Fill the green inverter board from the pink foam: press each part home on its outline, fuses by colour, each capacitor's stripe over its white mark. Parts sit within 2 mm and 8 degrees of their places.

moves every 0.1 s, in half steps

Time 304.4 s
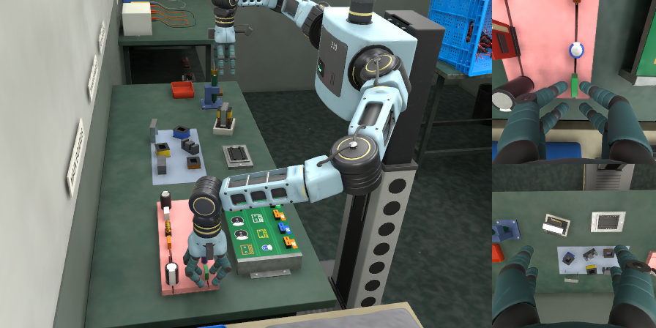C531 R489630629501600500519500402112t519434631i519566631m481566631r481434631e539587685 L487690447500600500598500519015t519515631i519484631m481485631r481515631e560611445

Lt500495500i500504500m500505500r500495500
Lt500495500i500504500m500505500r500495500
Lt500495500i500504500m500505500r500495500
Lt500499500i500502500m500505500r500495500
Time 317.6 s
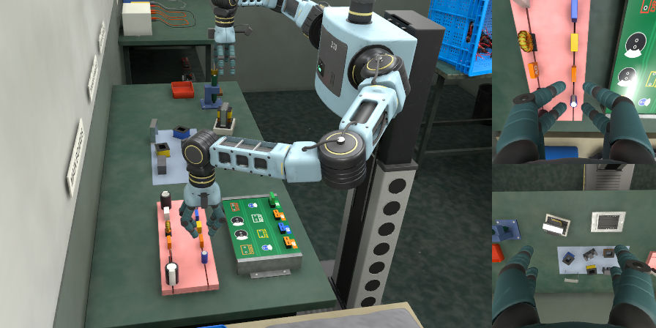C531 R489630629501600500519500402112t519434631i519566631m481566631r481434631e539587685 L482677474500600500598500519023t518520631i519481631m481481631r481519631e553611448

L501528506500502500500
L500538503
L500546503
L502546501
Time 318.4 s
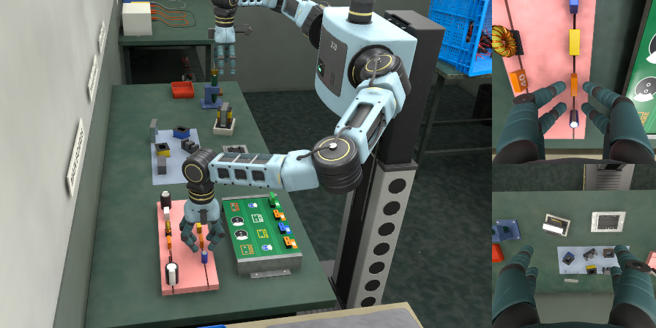C531 R489630629500600500519500402112t519434631i519566631m481566631r481434631e539587685 L482689475500600500598500518023t518520631i519481631m481481631r481519631e552615451

hold
hold
L503502500t500496500i500505500m500506500r500495500
L501504498
L501506498t500496500r500495500
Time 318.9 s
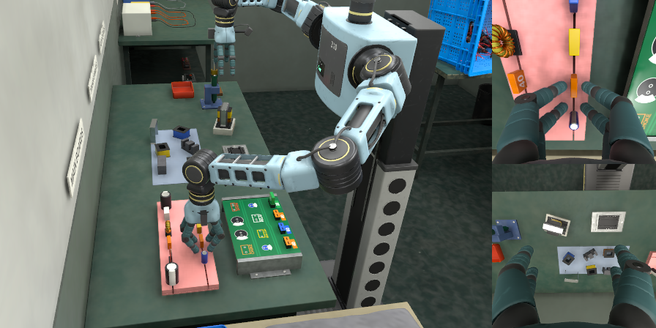C531 R489630629501600500519500402112t519434631i519566631m481566631r481434631e539587685 L482690475500600500598500518018t518517631i519483631m481484631r481516631e552616451

Lt500496500i500505500m500506500r500495500
L502502501t500496500i500505500m500506500r500495500
Lt500496500m500506500r500495500
Lt500496500i500505500m500506500r500495500
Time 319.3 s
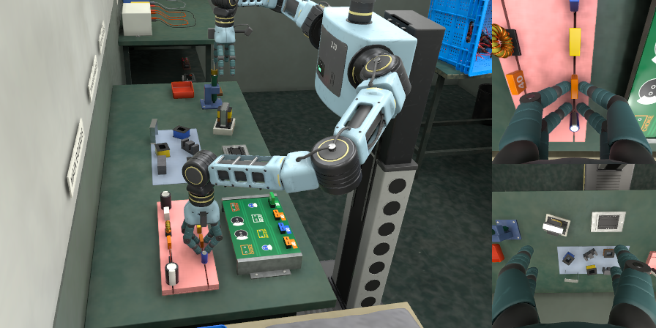C531 R489630629501600500519500402112t519434631i519566631m481566631r481434631e539587685 L482691475500600500598500518008t518513631i519488631m481490631r481511631e552616451

Lt500496500i500505500m500506500r500495500
Lt500501500i500499500r500495500
Lt500497499i500506498m500505498r500495498
L503496500t500489495i500517492m500516491r500484492
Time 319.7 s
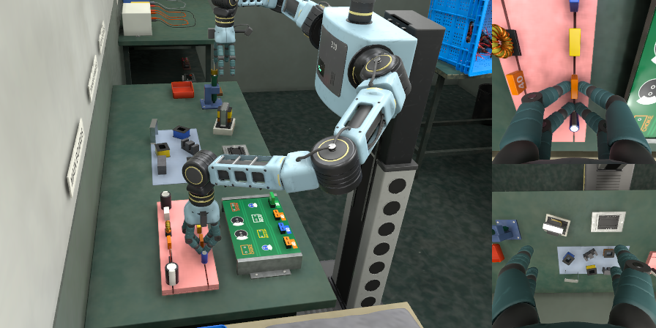C531 R489630629501600500519500402112t519434631i519566631m481566631r481434631e539587685 L482691475500600500598500518007t518512631i519489631m481494632r481508632e552616451

L503490500t500482491i500527484m500526483r500475484
L503478500t500481490i500529482m500528481r500473482
L503468500t500481490i500529482r500473482
L503466500
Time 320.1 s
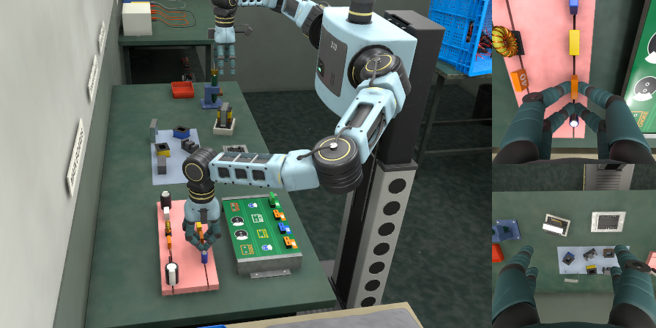C531 R489630629501600500519500402112t519434631i519566631m481566631r481434631e539587685 L482688475500600500598500518003t518510630i519491631m481496631r481506630e552615450

L501470498
L502480501
hold
hold
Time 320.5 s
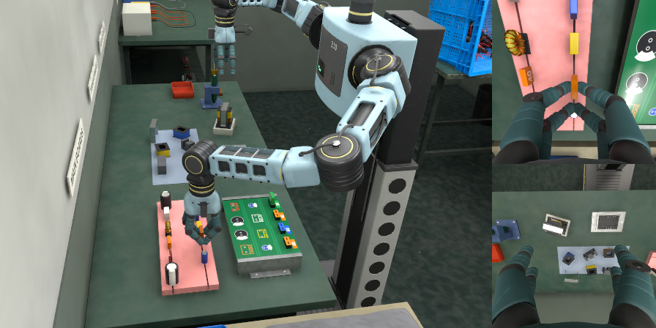C531 R489630629501600500519500402112t519434631i519566631m481566631r481434631e539587685 L482684475500600500598500518003t518510630i519491631m481496631r481506630e553613449

hold
L510494503
L523488510
L547482520
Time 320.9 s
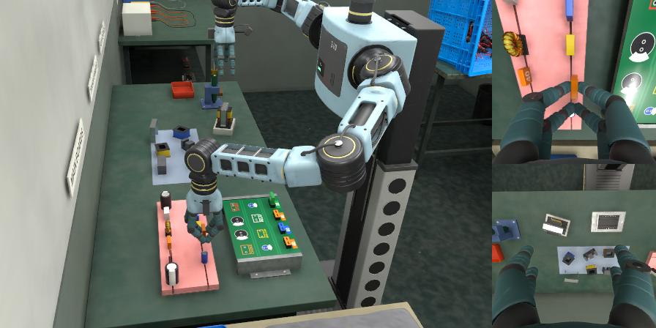C531 R489630629501600500519500402112t519434631i519566631m481566631r481434631e539587685 L484683476500600500598500518003t518510630i519491631m481496631r481506630e554613449

L570478533
L598478546
L619480554
L630484560
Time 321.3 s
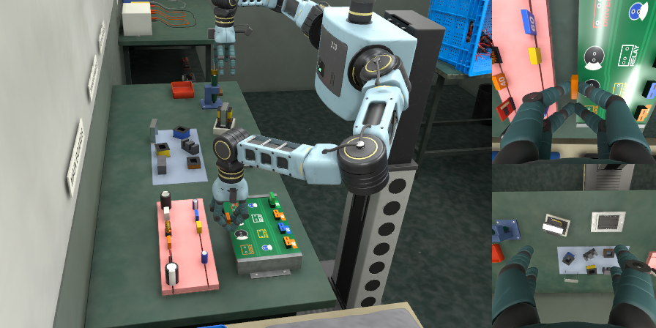C531 R489630629501600500519500402112t519434631i519566631m481566631r481434631e539587685 L501679484499600499598501518003t518510630i519491631m481496631r481506630e563610444

L633486562501498498500
L623490559
L611494553
L592498544501500498500
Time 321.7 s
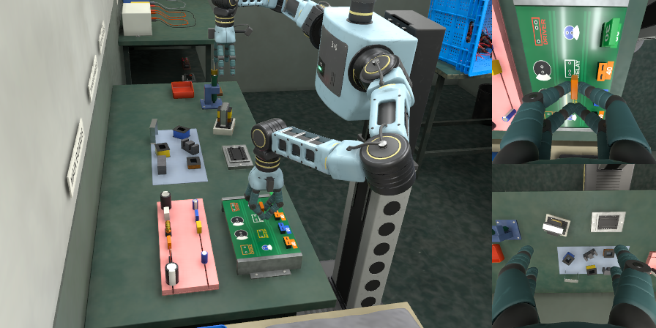C531 R489630629501600500519500402112t519434631i519566631m481566631r481434631e539587685 L522677494499600499598501519003t518510630i519491631m481496631r481506630e573608440

L574502535
L552506524
L532508514
L518506506
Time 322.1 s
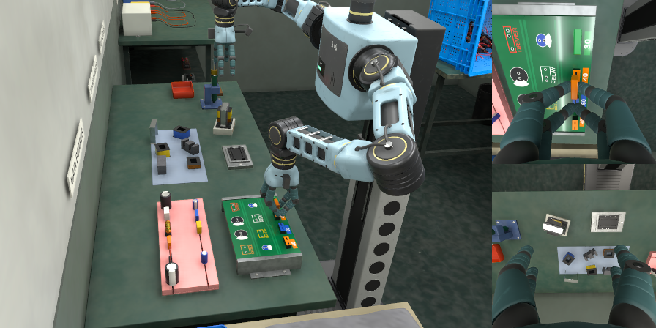C531 R489630629501600500519500402112t519434631i519566631m481566631r481434631e539587685 L530678498499600500598501519003t518510630i519491631m481496631r481506630e577607439

hold
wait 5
L500500500
L500502500500498503500
L500506500
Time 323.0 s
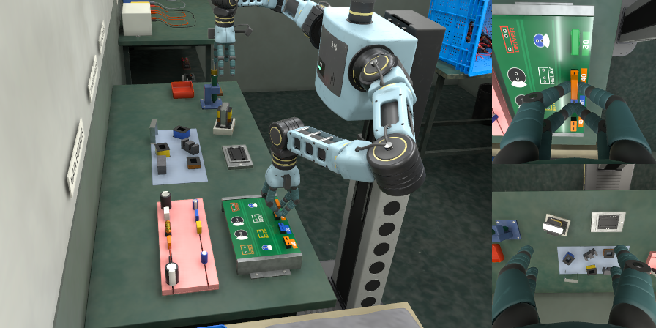C531 R489630629501600500519500402112t519434631i519566631m481566631r481434631e539587685 L530679498499600500598501519003t518510630i519491631m481496631r481506630e577607439

L502508501
L502508501
L502508501
L503508500
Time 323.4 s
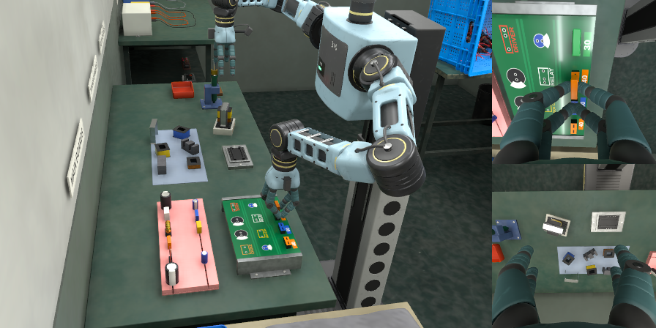C531 R489630629500600500519500402112t519434631i519566631m481566631r481434631e539587685 L530680498498600500598502520003t518510630i519491631m481496631r481506630e577608439

L503510500
L503510500
L500510500
hold
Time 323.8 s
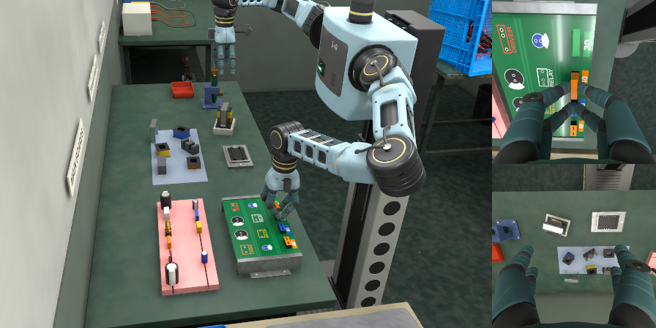C531 R489630629501600500519500402112t519434631i519566631m481566631r481434631e539587685 L530681498498600500598502520003t518510630i519491631m481496631r481506630e577608439

hold
hold
L501510498
L501514498
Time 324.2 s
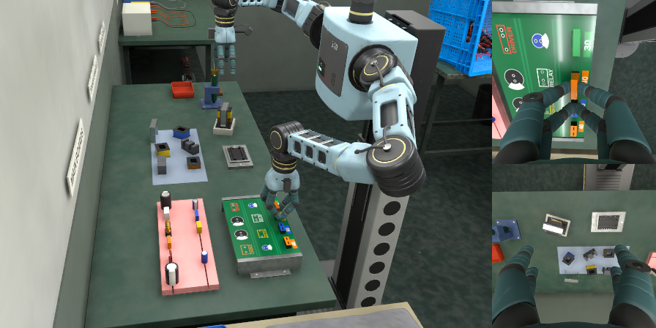C531 R489630629500600500519500402112t519434631i519566631m481566631r481434631e539587685 L530681498498600500598502520003t518510630i519491631m481496631r481506630e577608439

L503520500
L501522498
L501522498t500483492i500529482
L501520498
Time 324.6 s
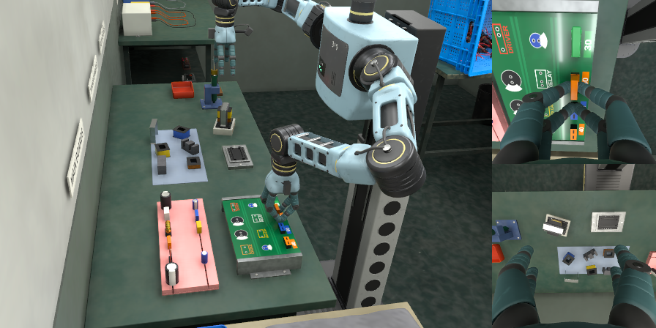C531 R489630629500600500519500402112t519434631i519566631m481566631r481434631e539587685 L530683498498600501598502520002t518510630i519491630m481496631r481506630e577609440

Lt500482491i500528483
hold
L501510498
L501504498
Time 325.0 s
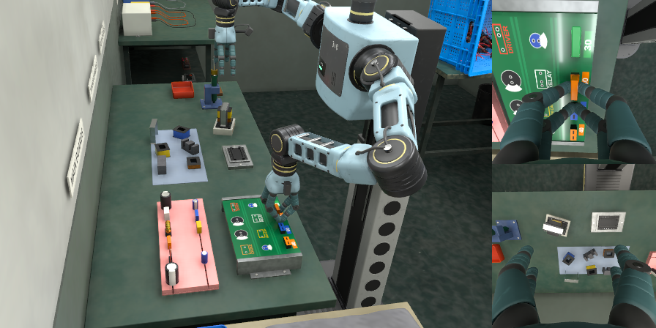C531 R489631629500600500519500402112t519434631i519566631m481566631r481434631e539587685 L530683498498600501598502520002t518510629i519491630m481496631r481506630e577609440

L501502498
hold
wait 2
L501500498
L501496498
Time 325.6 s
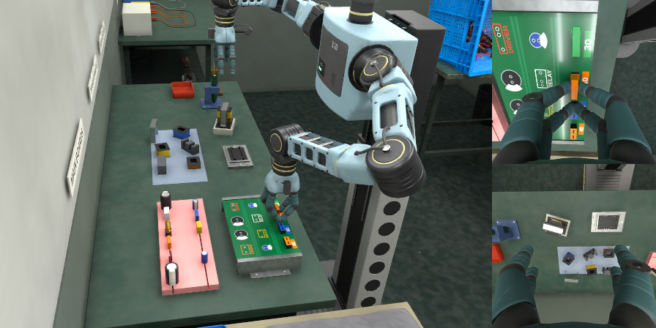C531 R489630629500600500519500402112t519434631i519566631m481566631r481434631e539587685 L530683498498600500598502520003t518510630i519491630m481496631r481506630e577609440

hold
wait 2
Lt500490496i500515493m500515492r500486493
Lt500501500i500501500m500501500r500501500
Lt500502500i500498500m500498500r500502500
